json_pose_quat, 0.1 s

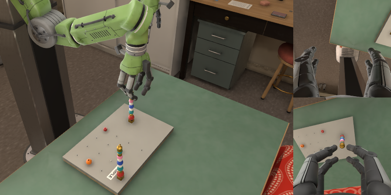R 441 -199 166, 0 0 -100, 41 91 0, 22, tips 18 -19 146, 18 19 147, -18 18 146, -18 -18 147. L 372 111 223, 0 0 -100, 0 -100 0, 126, tips 18 74 147, 18 -74 147, -18 -74 147, -18 74 147. Base. Camera 699 -861 726, -24 73 -63, 94 34 4
{"right": {"position": [0.441, -0.199, 0.166], "rotation": [0.001, 0.207, 0.978, -0.001], "gripper": 0.022, "thumb": [0.018, -0.019, 0.146], "index": [0.018, 0.019, 0.147], "middle": [-0.018, 0.018, 0.146], "ring": [-0.018, -0.018, 0.147]}, "left": {"position": [0.372, 0.111, 0.223], "rotation": [0.000, -1.000, 0.000, 0.001], "gripper": 0.126, "thumb": [0.018, 0.074, 0.147], "index": [0.018, -0.074, 0.147], "middle": [-0.018, -0.074, 0.147], "ring": [-0.018, 0.074, 0.147]}, "base": [0.000, 0.000, 0.000]}

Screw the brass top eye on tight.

{"right": {"position": [0.442, -0.189, 0.166], "rotation": [0.001, -0.048, 0.999, 0.000], "index": [0.018, 0.019, 0.146]}, "left": {"position": [0.372, 0.112, 0.223], "rotation": [0.000, -1.000, 0.000, 0.000]}}
